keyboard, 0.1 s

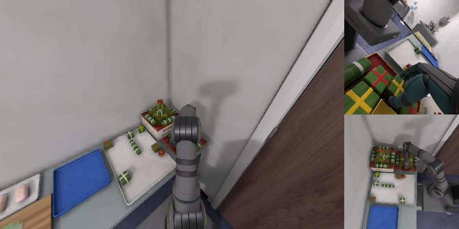R 34 571 476, 4 100 3, -77 5 -64, 48, tips 13 9 105, 17 70 105, 3 70 105. Base. Camera 620, 0 59 80, 100 0 0

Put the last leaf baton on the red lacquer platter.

> i2 l3
